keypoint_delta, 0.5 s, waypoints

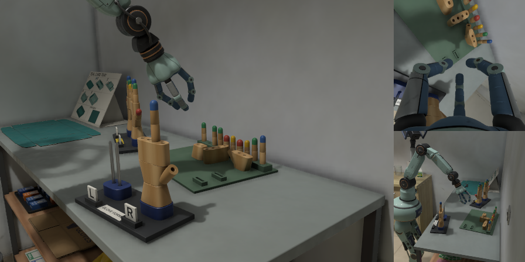R -42 142 970, 45 86 26, 83 -29 -48, 30, tips 0 -23 146, 20 11 146, -20 12 146. Base. Camera 372, -1 22 97, 100 3 0

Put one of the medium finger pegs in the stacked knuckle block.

R528574685531488506527480487t500500500i500500500m500500500
